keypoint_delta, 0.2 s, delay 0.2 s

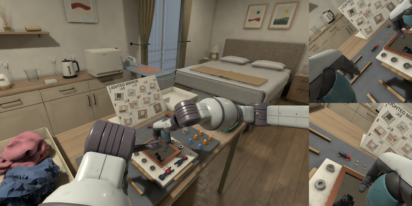R 42 508 585, -1 100 0, -60 0 80, 21, tips 21 29 153, 22 85 155, 9 54 90. L -108 428 355, 0 100 0, 40 0 -92, 119, tips 21 12 152, 30 -128 154, 6 -128 154. Base. Camera 599, 1 44 90, 100 -2 0

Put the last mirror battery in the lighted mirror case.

R413501538495501506499501498t500502500i499500500m500500503 L500499500498501504502501496t501500500i500500500m500500500 B500500500
